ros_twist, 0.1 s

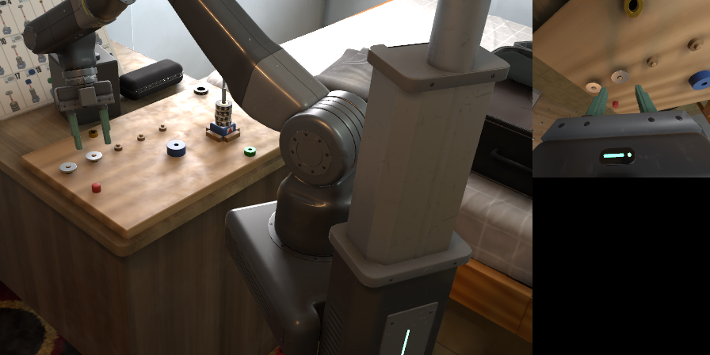R 533 293 73, -42 -3 -91, 7 -100 0, 50. Base. Camera -689 450 797, 75 -35 -55, -38 -92 6

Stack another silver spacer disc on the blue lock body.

twist: {linear: {x: 0.000, y: -0.002, z: -0.043}, angular: {x: 0.00, y: 0.00, z: 0.00}}
gripper: {position: 0.050}
cmd_vel: {linear: {x: 0.000, y: 0.000}, angular: {z: 0.00}}
